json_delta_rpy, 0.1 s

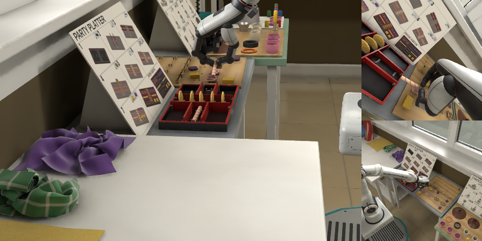R 562 -88 791, 2 -17 -98, 100 9 0, 0, tips 24 53 154, 26 79 156, 9 63 93, -14 59 83, -30 58 75. Base. Camera 168 1582 1266, 27 -89 -35, -96 -28 -4

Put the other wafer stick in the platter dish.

{"arm": {"position": {"x": -0.7, "y": 12.5, "z": -0.2}, "rotation": {"roll": -0.8, "pitch": -0.4, "yaw": 0.0}}}
